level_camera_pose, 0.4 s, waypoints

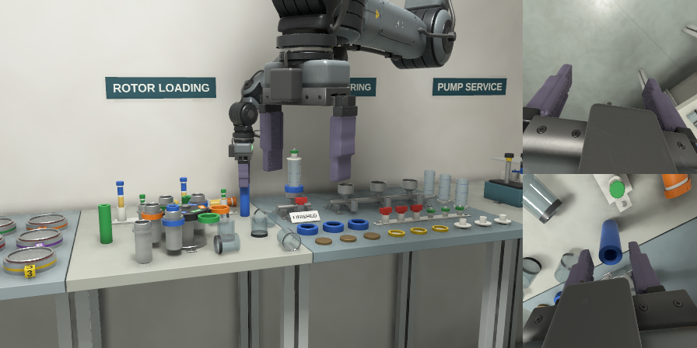R -53 284 1452, 0 100 0, 5 0 100, 48. L 52 93 576, 0 100 0, -72 0 69, 94. Base. Camera 394, 0 18 98, 100 0 0
R487571613500600500505500600048 L513523394500600500428500569094 B500500500

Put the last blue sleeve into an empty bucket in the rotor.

R487573613501600500505500600024
